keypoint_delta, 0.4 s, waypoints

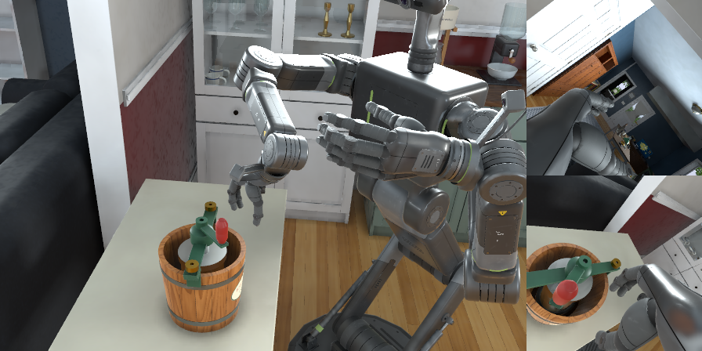R -14 653 963, 0 100 0, -59 0 81, 61, tips 15 9 124, 24 85 125, 6 85 125, -10 41 66, -22 39 60. L 137 284 671, -74 -16 66, 65 11 75, 96, tips 15 12 123, 21 -106 124, 4 -106 125, -13 -107 122, -28 -104 102. Base. Camera 964, 2 50 87, 100 -4 0

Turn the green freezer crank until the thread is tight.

R487503423499504528476494493t500500500i500500500m500500500r500500500l500500500 L500500500500501499500500499 B500500500
